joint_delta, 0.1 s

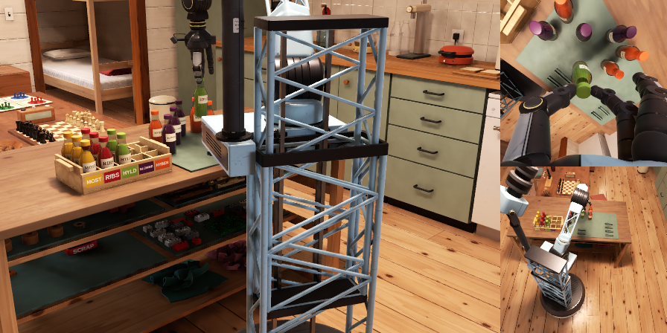R joints 12 32 30 97 -23 53 49, 749 109 1087, 8 -3 -100, 93 -36 8, 22, tips 0 -24 175, 30 94 176, 0 21 177, -30 95 176. Torso joints 543. Base. Camera -1354 562 1464, 90 -28 -33, -30 -96 0

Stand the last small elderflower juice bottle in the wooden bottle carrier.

R465477507501515523531485t500513495i500500500m500480492r500499501 B500500500
